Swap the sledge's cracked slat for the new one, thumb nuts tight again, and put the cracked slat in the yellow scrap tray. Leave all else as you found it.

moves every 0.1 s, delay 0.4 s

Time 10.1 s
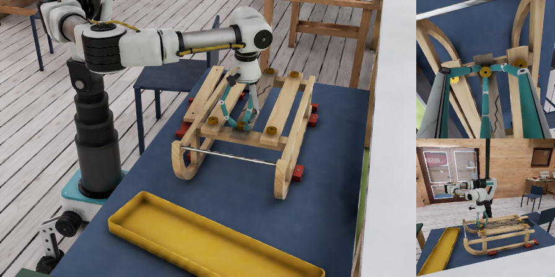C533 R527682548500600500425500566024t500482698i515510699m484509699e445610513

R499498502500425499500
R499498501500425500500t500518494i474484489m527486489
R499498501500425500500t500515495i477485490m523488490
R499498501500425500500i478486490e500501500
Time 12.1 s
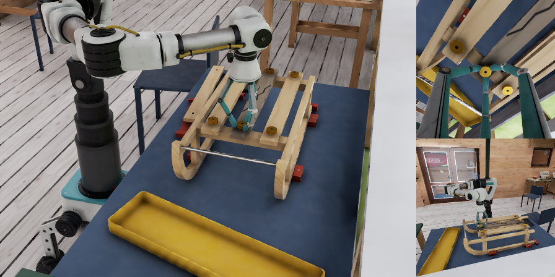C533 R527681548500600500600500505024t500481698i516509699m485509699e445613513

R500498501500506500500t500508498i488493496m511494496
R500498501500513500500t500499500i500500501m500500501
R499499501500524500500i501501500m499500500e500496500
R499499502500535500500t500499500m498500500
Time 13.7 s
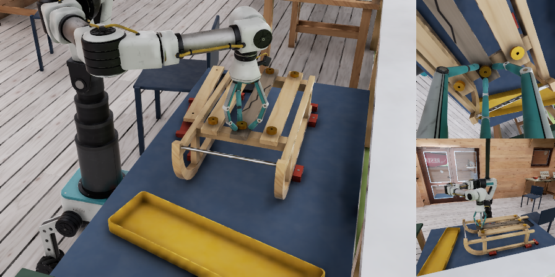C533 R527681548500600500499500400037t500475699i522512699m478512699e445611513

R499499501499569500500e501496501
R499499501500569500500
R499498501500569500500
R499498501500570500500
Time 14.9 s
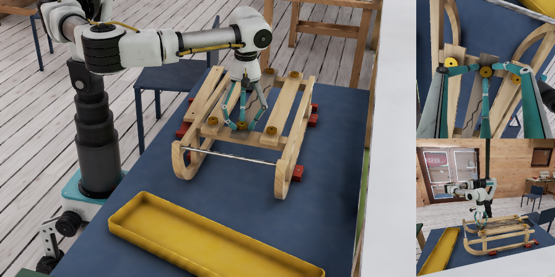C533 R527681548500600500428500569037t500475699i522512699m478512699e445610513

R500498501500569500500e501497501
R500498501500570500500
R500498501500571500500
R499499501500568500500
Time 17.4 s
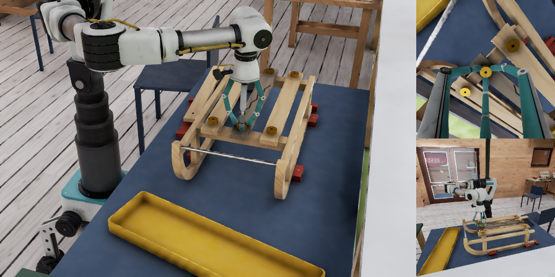C533 R527681548500600500477499597023t500482698i515510699m484509699e445609514

R499498502499425500500
R499498502500425500500i469480485m533482485
R499498501500425500500e500501500
R499498501500425500500
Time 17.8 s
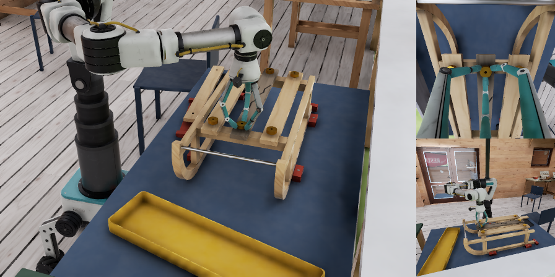C533 R527681548500600501418500557023t500483698i515510699m484509699e445610513

R499498501500424500500
R499498501500424500500
R499498501500425500500
R499498501500425499500
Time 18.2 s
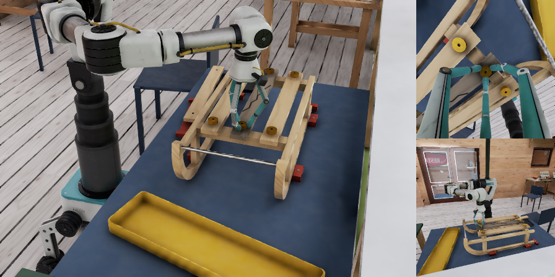C533 R527681548500600500405500468023t500483698i515510699m485509699e445610514

R499498501500425500500e498500499
R499498501501425500500
R500498501500425500500
R500498501500425500500
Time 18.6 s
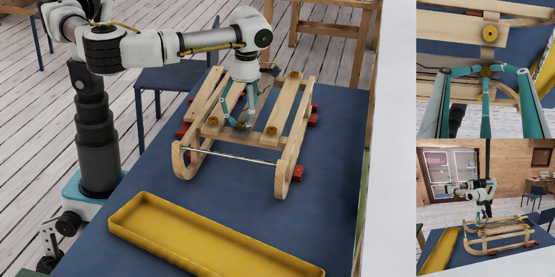C533 R527681548500600500450500413023t500483698i515510699m485509699e445611514

R500498501500425500500
R500498501500425500500
R500498501500425500500e500501500
R499498501500428500500
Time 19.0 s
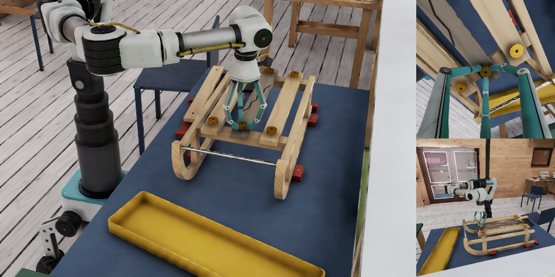C533 R527681548500600500540500408023t500482698i515509699m485509699e445611514

R499498501500435500500
R499498501500454500500
hold
R500498501500490500500
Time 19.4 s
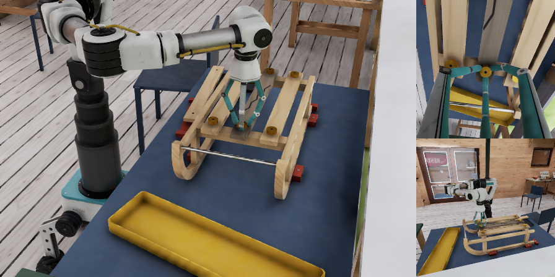C533 R527681548500600500591500458023t500482698i515509699m485509699e445612513

hold
Rm533483484
hold
R499498502500503500500t500513496i484490494m517491494
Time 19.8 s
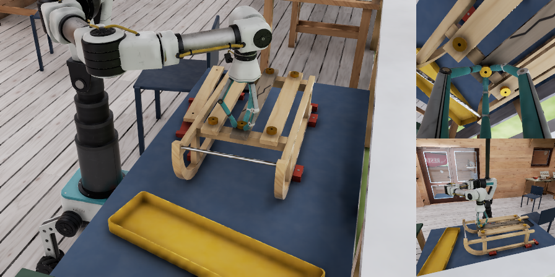C533 R527681548500600500600500506023t500482698i515509699m485509699e445612513

R499498502500508500500t500501500i499500500m500499500
R499498502500518500500t500499500i500501500m499500500
R499498502500529500500t500499500i501501500m499500500
R499499501500542500500t500499500i501501500m499500500
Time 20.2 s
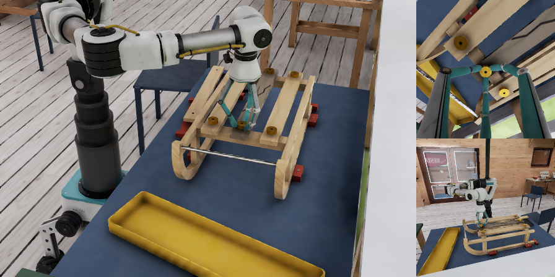C533 R527681548500600500600500507023t500482698i516509699m485509699e445612513

R499499501500554500500t500498500i502501500m498500500e500498500
R499499501500562500500t500497499i502502499m497501499
R500498501500567500500i502502500
R499499502500569500500t500498500i502501500m498501500
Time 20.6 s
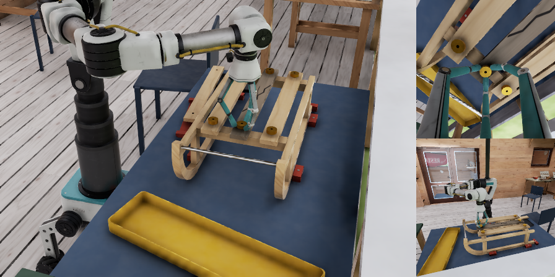C533 R527681548500600500599500486028t500480699i518510699m483511699e445612513

R499499502500570500500t500499501m498501501
R499499502500570500500t500499501i502500500
R499498501500569500500t500499501e500498500
R499498501500569500500
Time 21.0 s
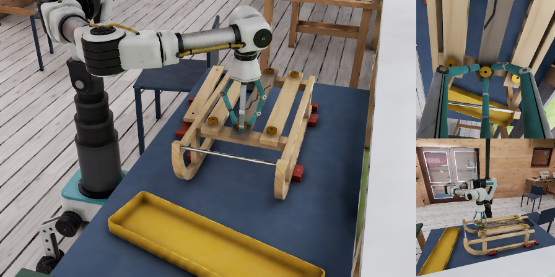C533 R527681548500600500561500421034t500476698i520512699m480512698e445612513

R499498501500569500500
R499499501500570500500
R499499501499570500500
R499499501499570500500e500499500
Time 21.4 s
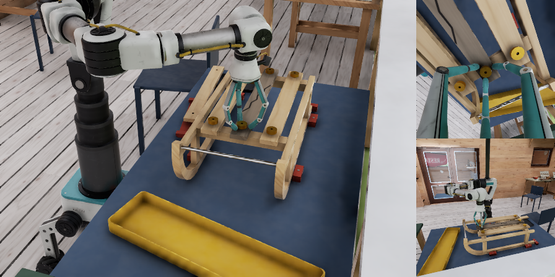C533 R527681548500600500489500401038t500475700i522512699m478512699e445611513

R499499502500570500500
R499498502500570500500
R499498501500570500500
R500498501500570500500e499498500
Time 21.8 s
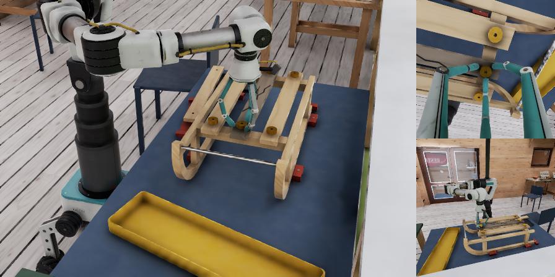C533 R527681548500600500423500437038t500475700i522512699m478512699e445611513

R500499501500570500500
R500499501500569500500
R499499501500569500500
R499499501500569500500
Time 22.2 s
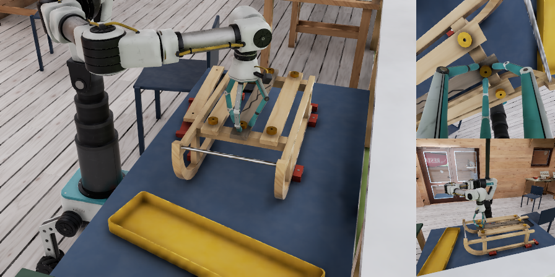C533 R527681548500600500400500499038t500475700i522512699m478512699e445611513

R499498501500570500500e500498500
R499498501500570500500
R499498502500570500500
R499499502500570500500
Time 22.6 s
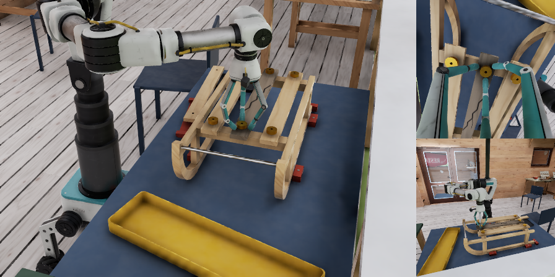C533 R527681548500600500434500575038t500475700i522512699m478512699e445610514

R499498502500570500500
R499499501500570500500e502498501
R499499501500571500500
R500499501500560500500
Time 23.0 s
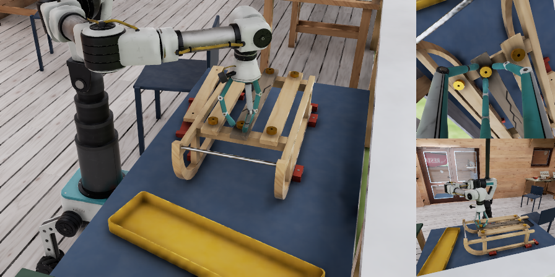C533 R527681548500600500506500600038t500475700i522512699m478512699e445609514

R499498501500539500500
hold
hold
hold
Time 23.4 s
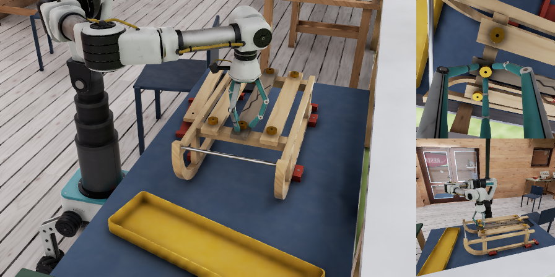C533 R527681548500600500573500568038t500475700i522512699m478512699e445608514

hold
R499499502500497500500t500503500i498500500m502499500
R500499502500493500500t500505500i496499500m504498500
R500499502500487500500t500505500
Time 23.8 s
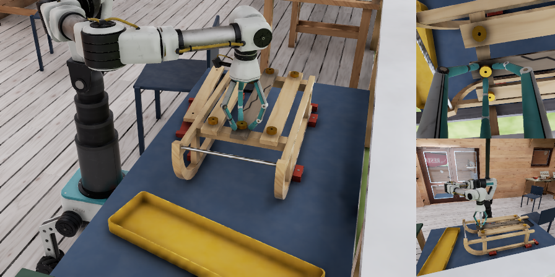C533 R527681548500600500583500555038t500475700i522512699m478512699e445608514

R500499501500482500500t500505500i497498500m504498500
R499499501500473500500t500501500i497498501m504498501
R499498501500463500500m504498500
R499498501500449500500t500502499i500499500m502499499e500500500
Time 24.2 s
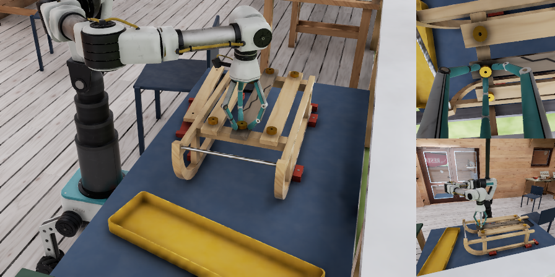C533 R527681548500600500578500562029t500479700i518511699m482510699e445608514

R499499501500438500500t500513496i488491495m514493495
R499498502500430500500t500522492i475484488m526486488
R499498502500427500500t500528489i466480483m535482483
R499498502500425500500t500524491i471482486m531484486
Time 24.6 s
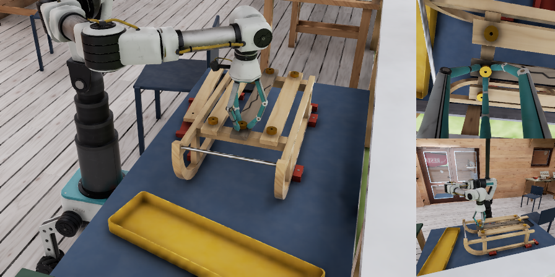C533 R527681548500600500545500589027t500480699i517511700m483509700e445609514

R499498502500425500500t500518494i478485490m525488490
R499498502500425499500t500520493i475483488m528486488e501502500
R499498502500425500500t500523492i471481487m531485486
R499498502500425500500t500526490i468479484m534483483
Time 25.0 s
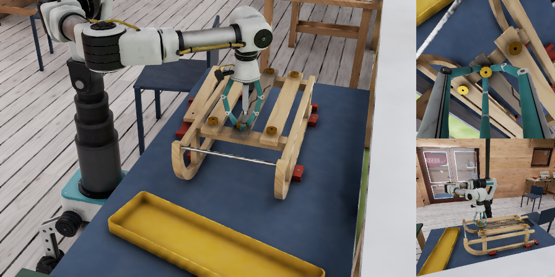C533 R527681548500600500467500594023t500483698i515510699m484508699e445610514

R499498502500424500500t500523492i472482487m531485486
R499498501500424500500t500519494i476484489m526487489
R499498501500424499500t500517494i477485490m524488490e499502499
R499498501500425499500
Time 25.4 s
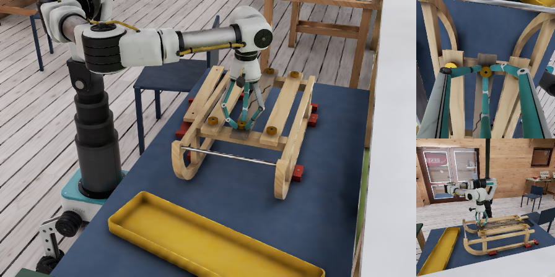C533 R527681548500600500408499540023t500483698i516510699m485509699e445610514

R499498501500425499500t500519494i475484489m526487489
R499498501500425500500t500517495i477485490m525488490
R499498501500425500500e500501500
R499498501500425500500
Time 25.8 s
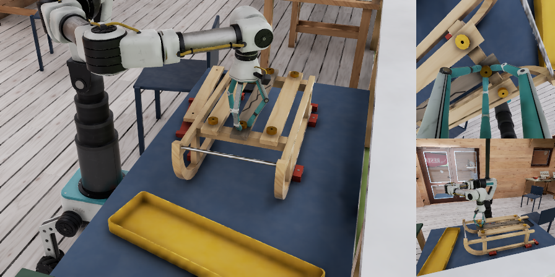C533 R527681548500600500409500458023t500483698i516510699m484509699e445611514

R500498501500425500500t500518494m525489490
R500498501500425500500t500519494i475484489m527488489
R500498501500425500500t500518494i477485490m525489490
R500498501500425500500t500520493i474483488m528487488
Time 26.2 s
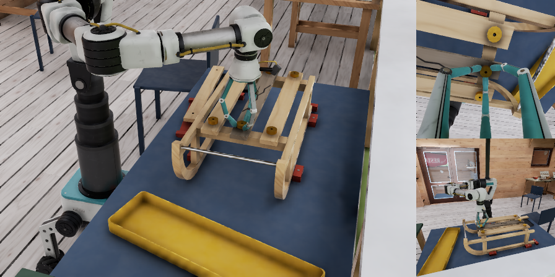C533 R527681548500600500469500405023t500483699i516510699m484509699e445611514

R500498501500424500500t500523492i471482486m532485486e498500499
R500498501500424500500t500526491i467480484m535483484
R500498501500425500500
R500498501500429500500
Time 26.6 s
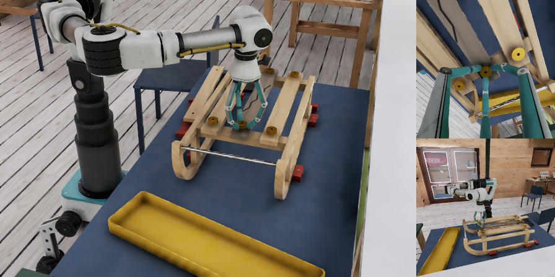C533 R527681548500600500540500408023t500482699i516510699m484509699e445612514

R500498501500435500500
R500498502500454500500
hold
R500498502500490500500
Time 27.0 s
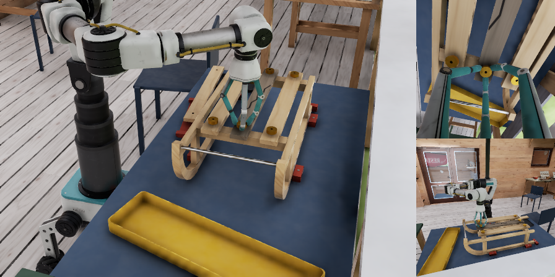C533 R527681548500600500595500467023t500483699i516510699m485508699e445612514

hold
hold
hold
R500498502500506500500t500513496i483490493m518492493
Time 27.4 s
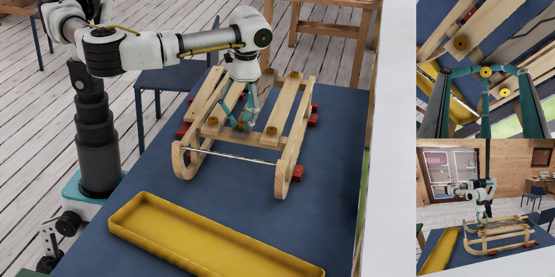C533 R527681548500600500600500507023t500483699i516510699m485509699e445612514

R500498502500513500500t500501500i500500501m500500501
R500498502500524500500t500499500i501500500m499500500
R500498502500535499500t500499500i501501500m499500500e498498499
R499499502500549499500t500499499i501502499m499501499
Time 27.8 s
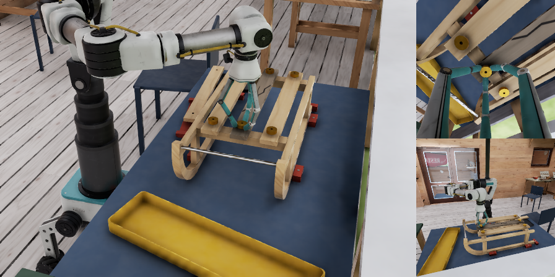C533 R527681548500600500600500507023t500482699i516510699m485509699e445612514

R499498501500559500500t500499500i502502500m498501500
R499499501500566500500t500497500m497501500
R499499501500568500500t500497500i502501500m497501500
R499499502500569500500i502501500e500499500
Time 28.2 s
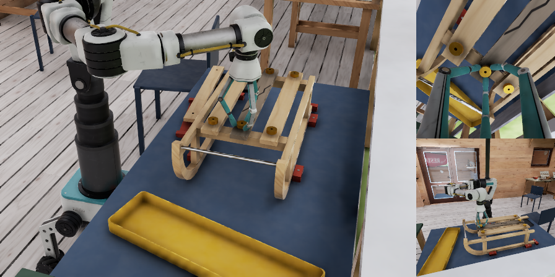C533 R527681548500600500596500473029t500479699i518510699m482510699e445612514

R499498502500570500500t500499500m498501500
R499498501500570500500m499501500
R499499501500570500500i501500500
R499499501500570500500t500499500
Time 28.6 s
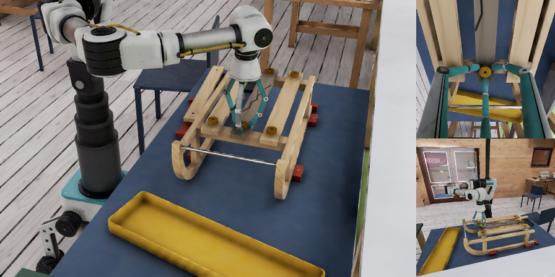C533 R527681548500600500545500411035t500476699i521512699m479512699e445612514

R499499501500570500500e500498500
R499498501499570500500
R499498501499569500500
R499498501499569500500
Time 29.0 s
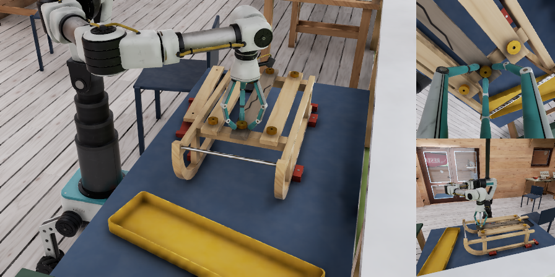C533 R527681548500600500470500405037t500475699i522512699m478512699e445611514

R499499501500569500500
R499499501500570500500
R499499501500570500500e500498500
R500498502500570500500
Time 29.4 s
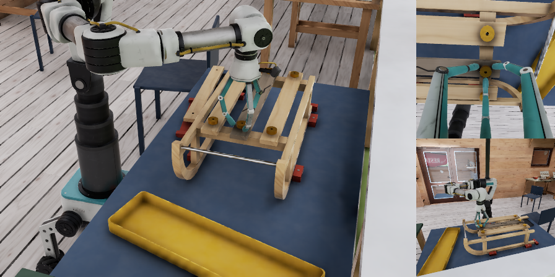C533 R527681548500600500417500444038t500475699i522512699m478512699e445610514

R500498502499570500500
R499499502499570500500
R499499501500570500500
R499499501500570500500
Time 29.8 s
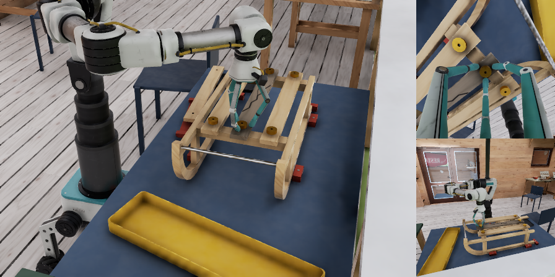C533 R527681548500600500404500527038t500475699i522512699m478512699e445610514

R499498501500570500500e499497500
R499499501500569500500
R499498502500569500500
R499498502500570500500
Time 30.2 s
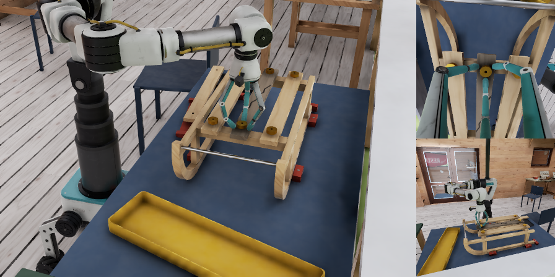C533 R527681548500600500442500582038t500475699i522512699m478512699e445610514

R499499501500570500500
R500499501500571500500
R500499501500567500500
R499498501500550500500e500498500
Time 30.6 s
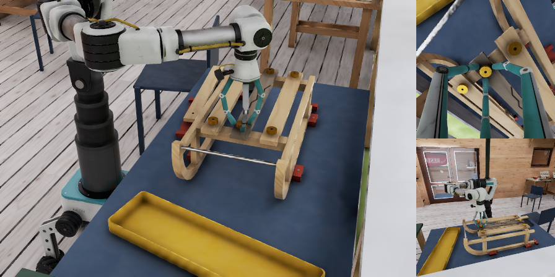C533 R527681548500600500515500599038t500475699i522512699m478512699e445609514

hold
hold
hold
hold
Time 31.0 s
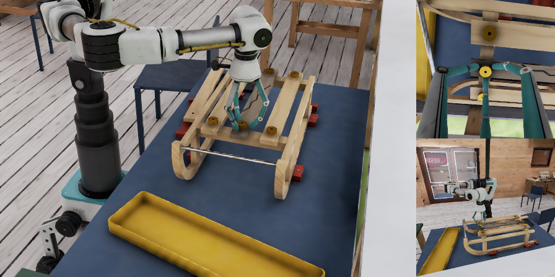C533 R527681548500600500577500563038t500475699i522512699m478512699e445609514

hold
R499499501500497500500t500504500i497498500m504498500
R499499501500493500500t500509500
R500499501500487500500t500504500i497498500m504498500
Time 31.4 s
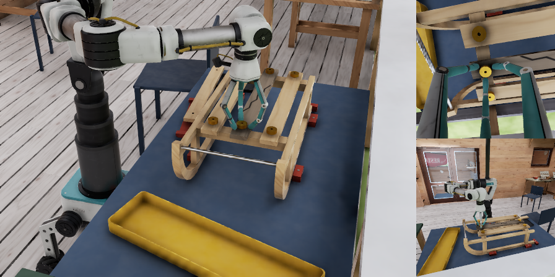C533 R527681548500600500583500556038t500475699i522512699m478512699e445608514

R500499501500482500500t500504500i497498500m504498500
R500499502500473500500t500498500i497498500m504498500
R499499502500463500500t500499500i500501500m500500501
R499499502500450500500t500510497i489494496m512494496
R499499501500438500500t500521493i477486490m524487489
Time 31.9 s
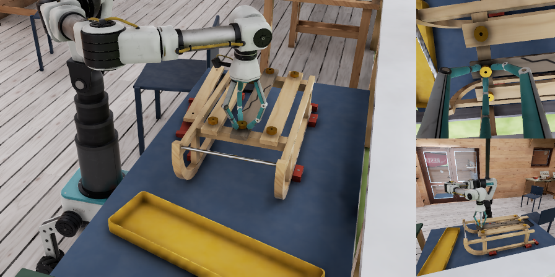C533 R527681548500600500578500562028t500480699i519510699m482510699e445608514

R499498501500430500500i477486491m525487489e500501500
R499498501500426499500i479486491
R499497502500425499500i478485491m525487490
R499498502500425499500t500518494m525487489
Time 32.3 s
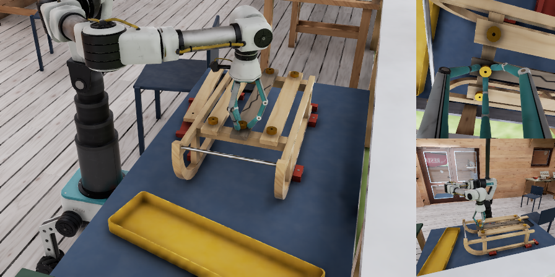C533 R527681548500600500545500589025t500481699i516510698m484509700e445609514

R499498502500425500500t500520493i476483489m527486488
R500498501500425500500t500522492i474482488m529485487
R499498501499425500500t500523492i472481487m531484486e500500500
R499497501500425499500t500524491i471481486m532483485
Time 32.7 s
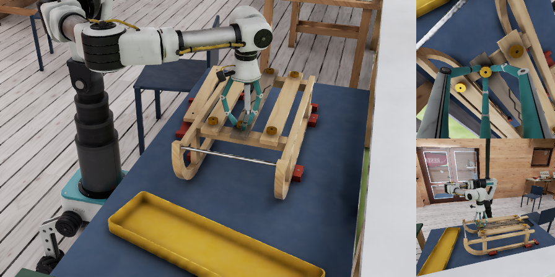C533 R527681548500600500467500594023t500482698i515510698m484508699e445610514

R499497501500425499500t500525491i469480485m534482484
R499498501500425500500
R499498501500425500500
R499497501500425500500
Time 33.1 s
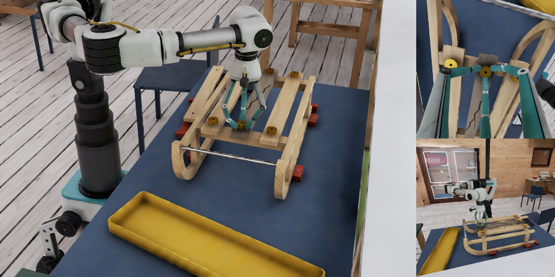C533 R527681548500600500404500530023t500483698i515510698m484509699e445610514

R499497501500425500500e500501500
R499497501500425499500
R499498501500424499500
R499498501500424499500
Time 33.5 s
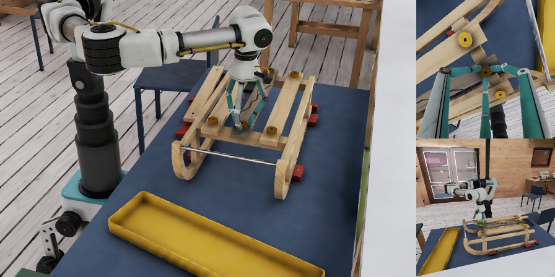C533 R527681548500600500409500459023t500483698i515510698m484508699e445611514

R500498501500425500500
R500498501500425500500e500500500
R500498501500425500500
R500497501500425500500i471479486m535484484
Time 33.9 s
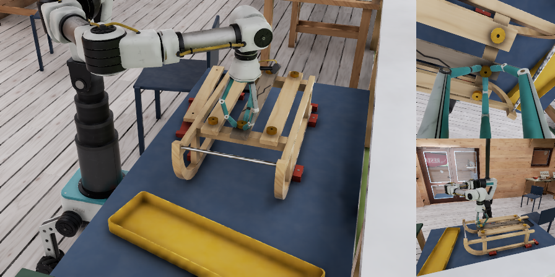C533 R527681548500600500469500405023t500482698i515510698m484508699e445611513

R500497501500425500500
R500498501500425500500
R500498502500428500500
R500498502500435500500
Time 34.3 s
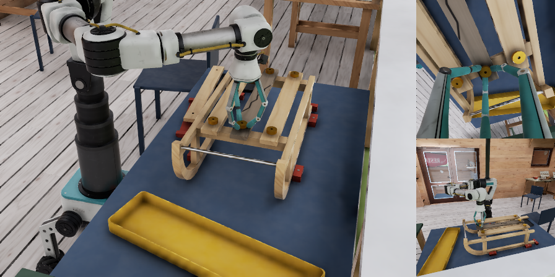C533 R527681548500600500550500413023t500482698i514510698m484508699e445611513

R500498502500454500500i469481485m533483484e500500500
hold
hold
R499498502500497500500
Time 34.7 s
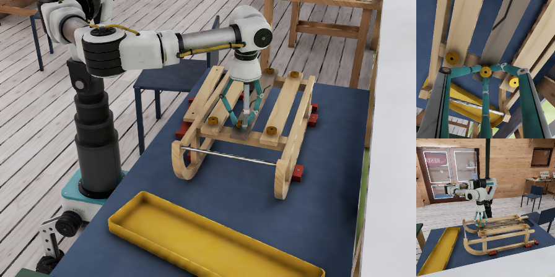C533 R527681548500600500599500485023t500482698i515509698m485509699e445613513

hold
hold
hold
R500498501500506500500t500513496i484489494m518491493
